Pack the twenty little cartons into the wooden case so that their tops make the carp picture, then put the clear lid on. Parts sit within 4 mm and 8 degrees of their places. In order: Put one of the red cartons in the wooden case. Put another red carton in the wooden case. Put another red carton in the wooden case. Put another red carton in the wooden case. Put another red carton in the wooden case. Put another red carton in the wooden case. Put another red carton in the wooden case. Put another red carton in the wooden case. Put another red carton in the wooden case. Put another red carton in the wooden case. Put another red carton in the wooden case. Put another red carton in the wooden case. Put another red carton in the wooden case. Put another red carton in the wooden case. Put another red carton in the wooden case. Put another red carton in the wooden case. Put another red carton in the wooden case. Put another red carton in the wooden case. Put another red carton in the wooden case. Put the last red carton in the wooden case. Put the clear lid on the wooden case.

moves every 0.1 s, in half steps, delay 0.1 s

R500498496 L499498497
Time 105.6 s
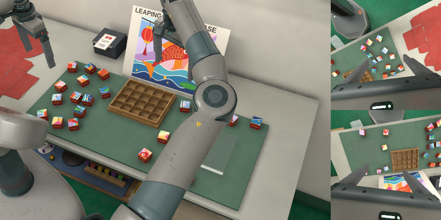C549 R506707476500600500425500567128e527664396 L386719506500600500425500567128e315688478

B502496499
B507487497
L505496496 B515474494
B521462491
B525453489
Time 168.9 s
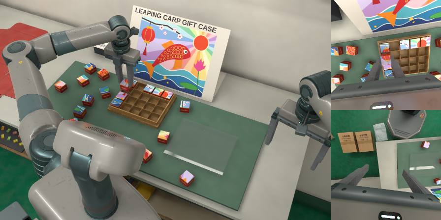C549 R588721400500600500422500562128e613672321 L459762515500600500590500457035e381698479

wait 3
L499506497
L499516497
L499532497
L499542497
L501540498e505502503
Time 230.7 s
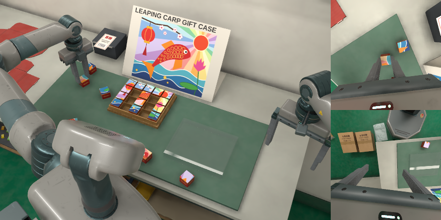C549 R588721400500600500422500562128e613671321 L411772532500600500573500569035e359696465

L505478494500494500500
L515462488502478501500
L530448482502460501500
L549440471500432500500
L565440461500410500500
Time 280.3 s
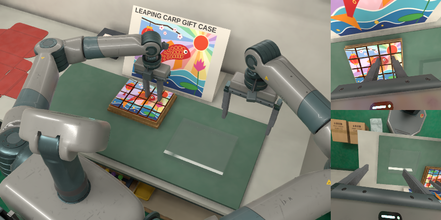C549 R560721428500600500412500548128e598671355 L487769502500600499591500458042e402704490

R498510499 L499488497
R498524499500498500460 L499478497
R500554500500498500460 L500462496
R502582501500498500460 L502454492
R503620504500496500460 L507452477
R502646505500494500460 L516458456502502501486
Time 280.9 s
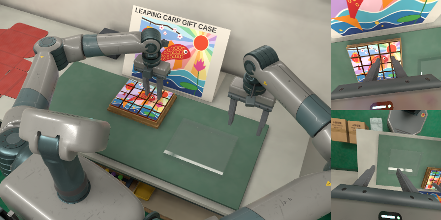C549 R560730429500600499412500547065e600677355 L487764501500600499591500458042e402701491

R502656505502494501460 L524472427e529484501
R502652505503494499460e504580505 L534484400500502500480
R503628504e503568504 L541494377e529498501
R501598503 L545498361500500500486e564506497
R499564502 L544508358e570512496
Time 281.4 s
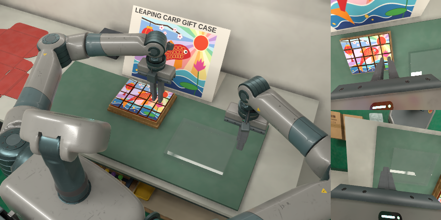C549 R561759430500600500410500544000e601692355 L493759485501600500590500457000e409699491

R500538500500498500500 L542516366e575514494
L535522390e564518493
L527526413
L518522444
L510518467
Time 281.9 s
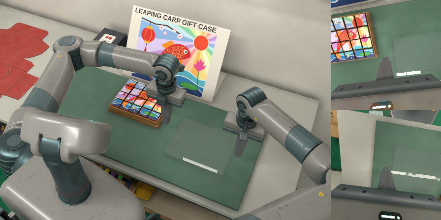C549 R561765431500600500410500543000e601695356 L500763462500600501590500457000e421702489

L504510484
hold
hold
hold
hold
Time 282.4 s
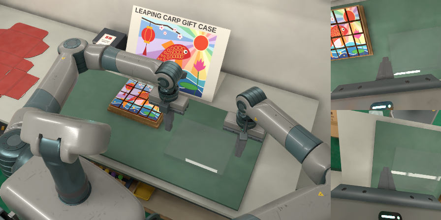C549 R561765431500600500410500543000e601695356 L501765459500600500590500457000e422703489

hold
R496498498
R496498500 L497500501
R495498502
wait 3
R496510498 L499508497
R496524500 L499522497
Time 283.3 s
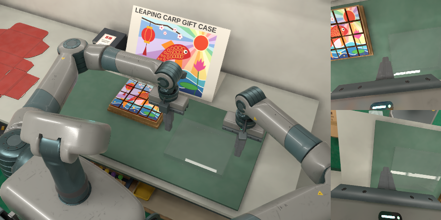C549 R560765431500600500410500543000e600696356 L501765460500600500590500457000e422703489

R495540502 L502538496
R495548502 L502548496
R495548502 L504548497
R493540501 L505540496
R492526503 L507528495
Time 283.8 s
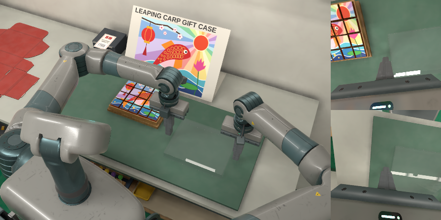C549 R560774432500600499410500543000e600701357 L502773459500600500590500457000e422708489

R489514503 L507514495
R487506503 L508506493
R487502503 L507502495
R490500502 L507500495
R493498501
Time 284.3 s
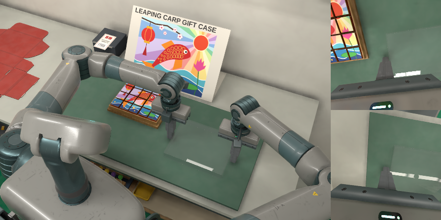C549 R558776432500600500410500543000e599702359 L503776458500600500590500457000e424710488

L504498497
hold
R495498502
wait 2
R495490502 L504490497
R495482502 L504482497
R493466501 L503466495
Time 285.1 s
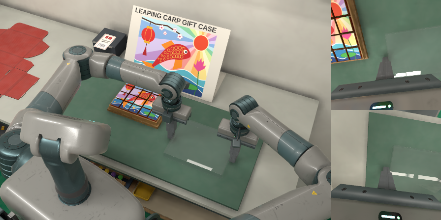C549 R558776433500600499410501543000e599701359 L504776459499600500590501457000e425709488

R494452499 L503452495
R494444499 L503442495
R493442501 L502440496
R488448505 L497448501
R482458513 L491460509
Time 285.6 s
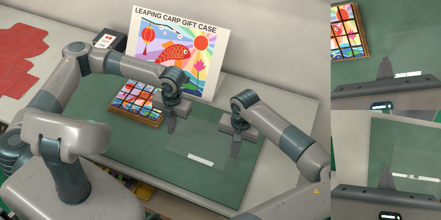C549 R558768432501600499410501543000e599697359 L503767458499600500590501457000e425704489

R467472528 L477472522
R454484541 L463484537
R436492559 L445490555
R422494572 L433494569
R412496583e440496595 L421496579e404494507
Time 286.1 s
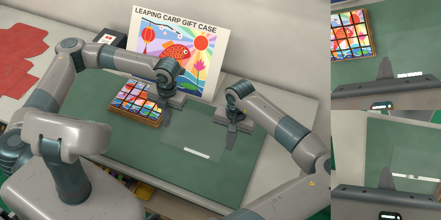C549 R551764439501600499410501543000e594695369 L497764465499600500590501457000e415703490

R408496587 L417496583e394494504
R405496588 L414496584e399496500
R404496590 L413496586e401494496
R404496590 L413496586
R404496590 L413496586
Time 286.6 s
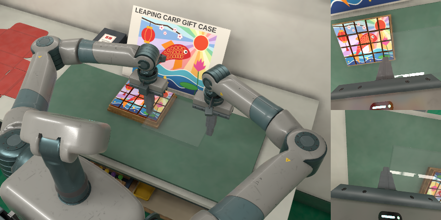C549 R534764456500600498410501543000e579694388 L480764482500600500590500457000e394701490

R404496590 L413496586
R406496591 L416496585
R407496589 L416496585
R407498589 L416498585
R409500584 L420500580
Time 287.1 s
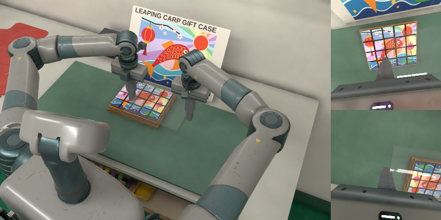C549 R517764474500600498410501543000e560695404 L463764500500600500590500457000e378701487

R416502576 L427502572
R429506563 L440504559
R446508548 L455506544
R463506533 L472506528
R477504518 L485504515
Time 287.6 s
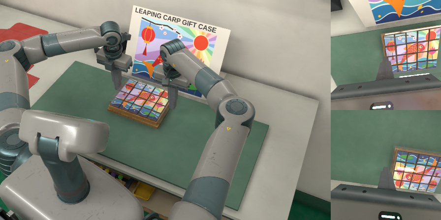C549 R504765487501600498410501543000e543696413 L449765513500600500590500457000e369702485

R486502509
hold
hold
hold
hold
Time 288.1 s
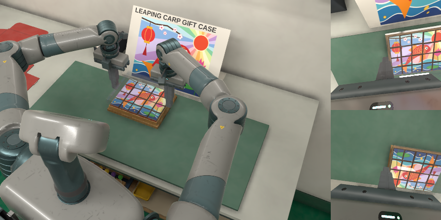C549 R502766489501600499410501543000e541696414 L448766515499600500590501457000e368702484

R497496496 L506498492
R498498495 L507500490e504494502
R498504495 L507506490e504496502
R497512496 L506510492e504500502
R496518498 L505516494e508512502
R496522498 L505520494e506514501
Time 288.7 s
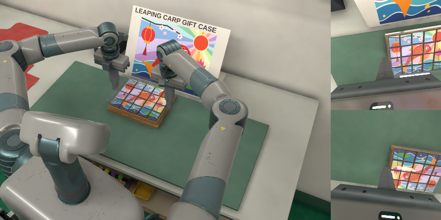C549 R502768489501600499410501543000e542698413 L448768514499600500590501457000e368702484

R496522498 L505524494e506512501
R495524497 L505522494
R495520497 L505518494
R496514498 L506512497
hold
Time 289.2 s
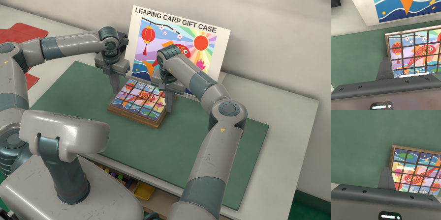C549 R502773488500600499410501543000e542700413 L448773514499600500590501457000e369703484

hold
hold
R499496497 L501498498
R505494496 L496496500
R511490492 L490492502
R516482490 L485484503
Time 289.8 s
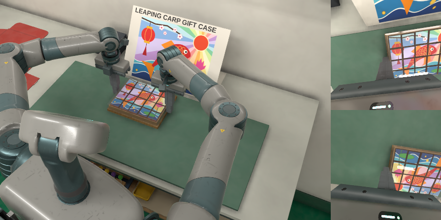C549 R503773488500600499410500543000e543700413 L448773514500600500590500457000e368703484

R518464487 L481464502
R515444485502500501520 L481442502500500500520
R510422480 L479418496
R505404478500500500540 L478402491500500500540
R498392474500500500540 L476394485500500500540
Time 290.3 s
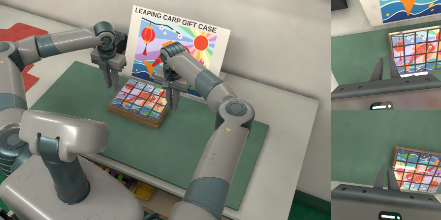C549 R505764486500600500410500543034e547694411 L444764515500600500590500457034e365700483

R495390470500500500540 L475390483500500500540
R492400471500500500530 L475400478
R492412471500500500520 L480412478500500500512
R494436477 L482434482
R494456481 L487454486
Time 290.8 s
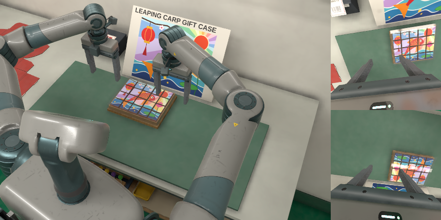C549 R504745481500600501410500543100e550683409 L440745512500600500590500457100e361693482

R497474487 L491474491e496488498
L495488493e500492500
L498494495e502496501
R500498496 Le502500501
hold
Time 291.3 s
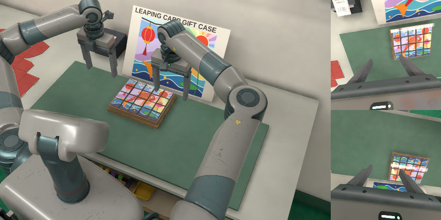C549 R504741480500600500410500543100e551681408 L438741511500600500590500457100e360692481

hold
hold
hold
L502496496
R500498496
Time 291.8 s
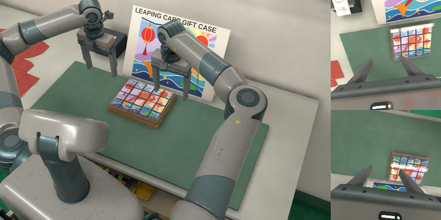C549 R504741480500600500410500543100e551681408 L438741511500600500590500457100e360692481

hold
L502496496
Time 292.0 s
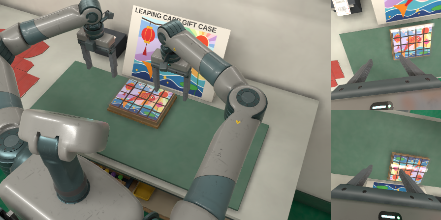C549 R504741480500600500410500543100e551681408 L438741511500600500590500457100e360692481

R502498496
hold
hold
hold
hold
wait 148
done
